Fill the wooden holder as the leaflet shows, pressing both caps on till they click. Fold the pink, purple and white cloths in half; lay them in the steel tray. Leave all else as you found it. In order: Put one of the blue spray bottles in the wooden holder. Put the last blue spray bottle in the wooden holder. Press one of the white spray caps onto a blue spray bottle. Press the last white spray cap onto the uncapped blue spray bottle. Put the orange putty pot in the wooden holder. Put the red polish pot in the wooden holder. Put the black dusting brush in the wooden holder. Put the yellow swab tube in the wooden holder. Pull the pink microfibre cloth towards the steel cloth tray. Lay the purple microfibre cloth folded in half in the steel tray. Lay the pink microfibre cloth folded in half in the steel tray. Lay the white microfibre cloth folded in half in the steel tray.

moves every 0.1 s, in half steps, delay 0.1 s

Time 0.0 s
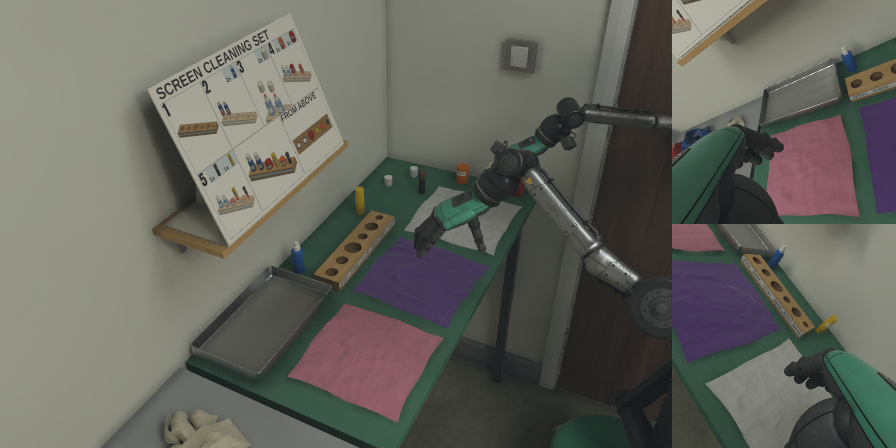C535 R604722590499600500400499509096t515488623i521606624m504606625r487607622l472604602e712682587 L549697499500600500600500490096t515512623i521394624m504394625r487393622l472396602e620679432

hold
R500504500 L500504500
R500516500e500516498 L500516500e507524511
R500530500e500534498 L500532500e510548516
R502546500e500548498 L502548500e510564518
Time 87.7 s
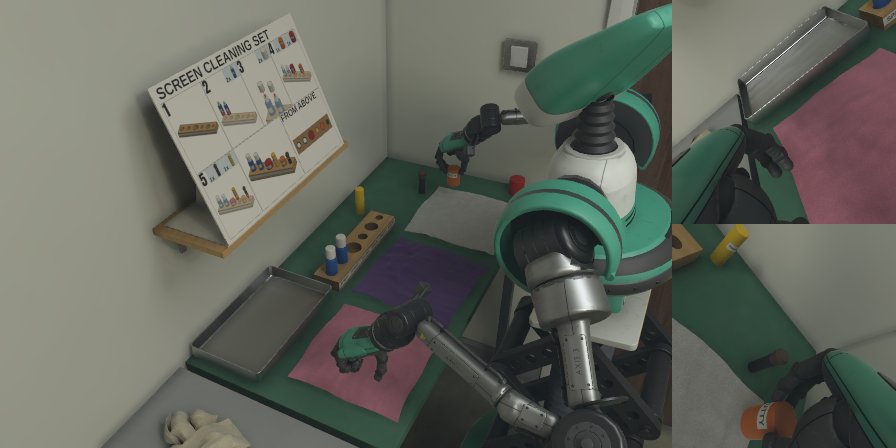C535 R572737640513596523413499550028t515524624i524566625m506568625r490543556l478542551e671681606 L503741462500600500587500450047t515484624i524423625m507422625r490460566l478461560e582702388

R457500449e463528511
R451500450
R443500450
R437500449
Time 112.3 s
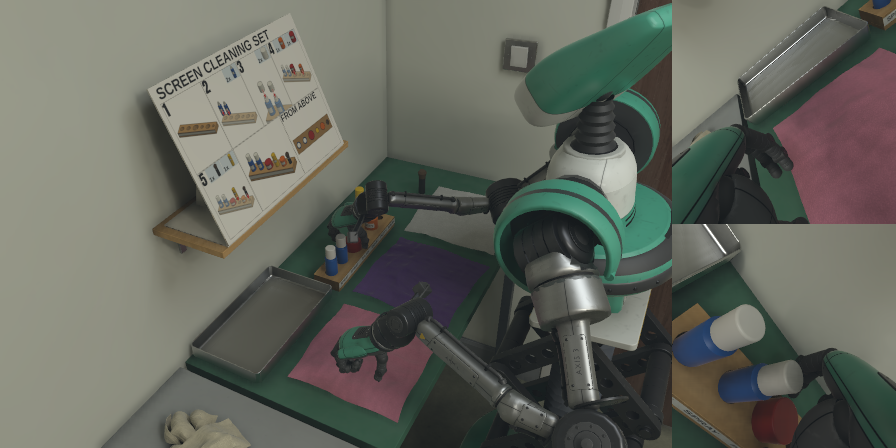C535 R499747577517594530413500549059t515510624i524583625m507584625r490541560l478540554e594719568 L503741462501600500587500450047t515484624i524423625m507422625r490460566l478461560e582702388

Ri500501500l501500504
hold
Rr500500501
Rr500500501l500500501
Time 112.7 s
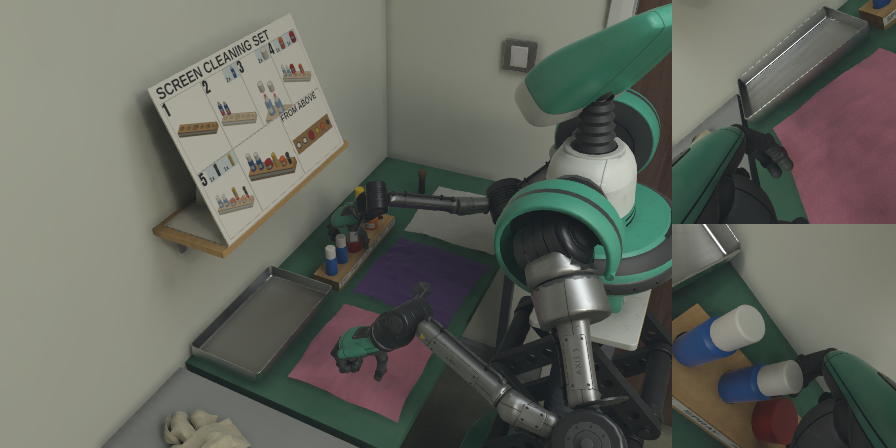C535 R499747577517594530413500549061t515509624i524584625m507584625r490540566l479539560e594719568 L503741462501600500587500450047t515484624i524423625m507422625r490460566l478461560e582702388

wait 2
R500496500
R500488500e496494509
R502480500e493488516
R502478501e494488520
R503476503e495490515
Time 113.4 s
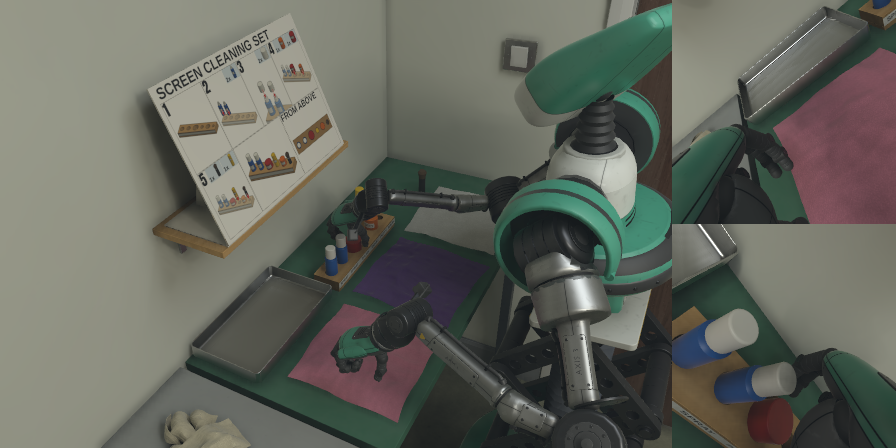C535 R499745576517594530413500549061t515509624i524584625m507584625r490540566l479539560e594717571 L503741462501600500587500450047t515484624i524423625m507422625r490460566l478461560e582702388

R503476503t500501500i500499500
R503478503498500500500t500506500i500495500m500495500
R508480506496500501500
R515480513496500501500t500505500i500495500m500495500e511498520
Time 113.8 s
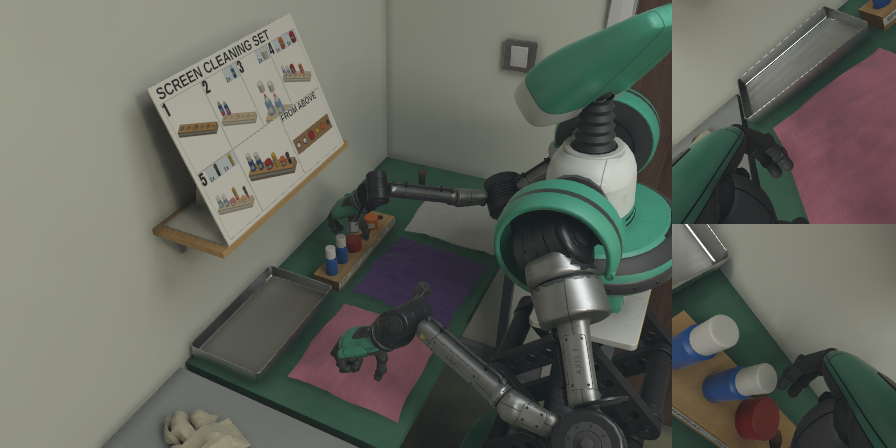C535 R500740577517594529413500549056t515511624i524582625m506582625r490540566l479539560e593717572 L503741462501600500587500450047t515484624i524423625m507422625r490460566l478461560e582702388

R525482521495500503500i500499500m500499500e521496536
R534482529495500503500t501509499i500496500m500496499r500500498l500500499e531498542
R543482535493502504500t500501500i500499500m500499500r501500500l501500500e540504538
R549484542493502504500t501509499i500495500m500495499r500500499l500500499
